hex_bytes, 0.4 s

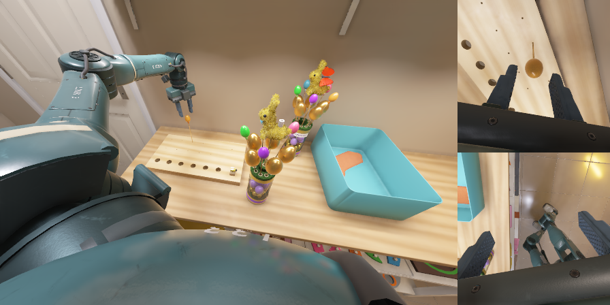R 530 115 -5, 0 100 -1, 15 -1 -99, 110. L -201 381 634, 0 100 1, 73 0 68, 42. Base. Head 37 46. Camera 600, 0 72 70, 100 0 0

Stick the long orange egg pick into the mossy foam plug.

8008008008008008000007F380B9278008008009D4800800800800800
